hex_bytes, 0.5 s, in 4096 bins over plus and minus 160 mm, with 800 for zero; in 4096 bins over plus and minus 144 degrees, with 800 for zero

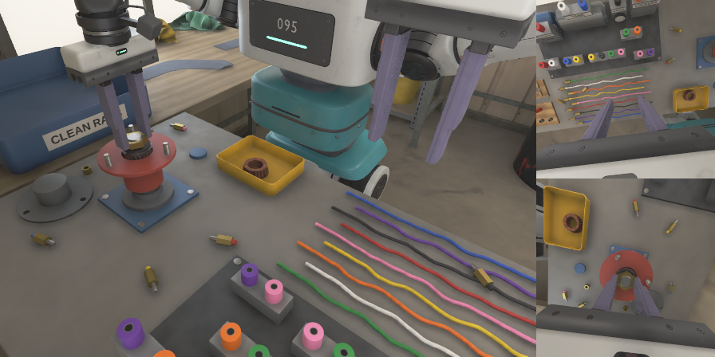R -228 332 536, 0 100 1, -58 1 -82, 37. L 157 207 338, 0 100 0, -77 0 63, 56. Base. Camera 1326, 1 62 79, 100 -2 0

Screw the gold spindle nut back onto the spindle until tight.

7FF8078047FE7FFB55CA08008008008008008008FE800800800
